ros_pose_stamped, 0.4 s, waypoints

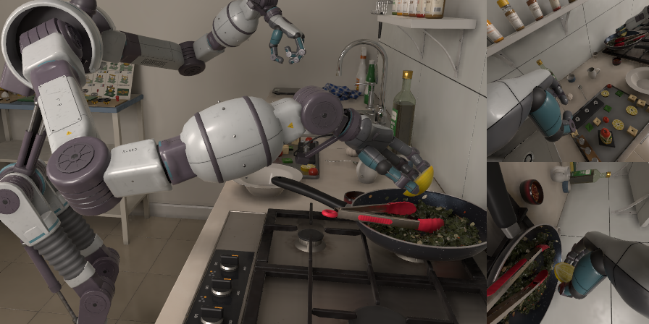R 823 -661 154, 63 -52 -57, 64 77 1, 46, tips 21 22 154, 30 89 155, 6 89 155. L 740 103 294, -9 -14 -99, -82 57 -1, 7, tips 24 -38 133, 26 -78 135, 9 -54 93. Base. Camera 355 -1470 480, 14 94 -32, 99 -15 0
right_pose: {position: {x: 0.8230, y: -0.6612, z: 0.1535}, orientation: {x: 0.303, y: 0.833, z: -0.154, w: 0.436}}
right_gripper: {position: 0.0464}
right_thumb: {thumb_x: 0.0213, thumb_y: 0.0217, thumb_z: 0.1535}
right_index: {index_x: 0.0300, index_y: 0.0885, index_z: 0.1552}
right_middle: {middle_x: 0.0059, middle_y: 0.0885, middle_z: 0.1548}
left_pose: {position: {x: 0.7402, y: 0.1030, z: 0.2945}, orientation: {x: 0.462, y: -0.883, z: 0.042, w: 0.075}}
left_gripper: {position: 0.0073}
left_thumb: {thumb_x: 0.0245, thumb_y: -0.0382, thumb_z: 0.1333}
left_index: {index_x: 0.0262, index_y: -0.0777, index_z: 0.1353}
left_middle: {middle_x: 0.0085, middle_y: -0.0541, middle_z: 0.0930}
base: {forward: 0.0000, left: 0.0000, turn_left: 0.000}

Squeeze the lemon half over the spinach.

right_pose: {position: {x: 0.8195, y: -0.6665, z: 0.1532}, orientation: {x: 0.303, y: 0.833, z: -0.155, w: 0.436}}
right_gripper: {position: 0.0317}
right_thumb: {thumb_x: 0.0219, thumb_y: 0.0362, thumb_z: 0.1515}
right_index: {index_x: 0.0299, index_y: 0.0795, index_z: 0.1532}
right_middle: {middle_x: 0.0060, middle_y: 0.0832, middle_z: 0.1533}
left_pose: {position: {x: 0.7402, y: 0.1031, z: 0.2944}, orientation: {x: 0.462, y: -0.883, z: 0.042, w: 0.075}}
left_gripper: {position: 0.0074}
left_thumb: {thumb_x: 0.0244, thumb_y: -0.0382, thumb_z: 0.1333}
left_index: {index_x: 0.0266, index_y: -0.0781, index_z: 0.1349}
left_middle: {middle_x: 0.0085, middle_y: -0.0541, middle_z: 0.0932}
base: {forward: -0.0001, left: 0.0000, turn_left: 0.000}
